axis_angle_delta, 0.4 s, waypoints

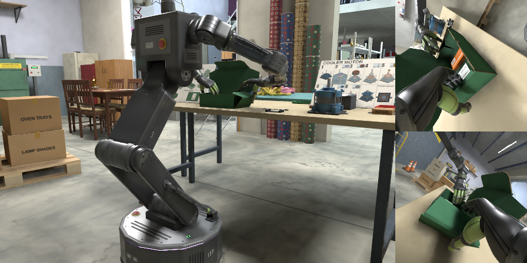R 497 -132 853, 1 58 -81, 0 81 58, 95, tips 15 -8 124, 21 102 125, 4 102 125, -12 103 121, -27 98 106. L 492 127 834, 42 6 -90, -2 100 6, 55, tips 15 -12 125, 21 -82 125, 4 -82 125, -12 -82 121, -28 -85 109. Base. Camera -1024 -1040 968, 75 63 -18, 64 -77 -1

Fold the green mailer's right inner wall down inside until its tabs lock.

right position: 0.0 0.0 0.0; rotation: 0.97 0.24 0.00 0.1; thumb: 0.0 0.0 0.0; index: 0.0 0.0 0.0; middle: 0.0 0.0 0.0; ring: 0.0 -0.1 0.0; little: -0.1 0.3 -0.2
left position: 0.0 0.0 -1.0; rotation: 0.16 -0.99 0.00 2.2; gripper: 3.3; thumb: 0.0 -1.1 0.0; index: 0.0 1.2 0.0; middle: 0.0 1.2 0.0; ring: 0.0 1.2 0.0; little: 0.0 1.3 0.0
base: 0.0 0.0 0.0
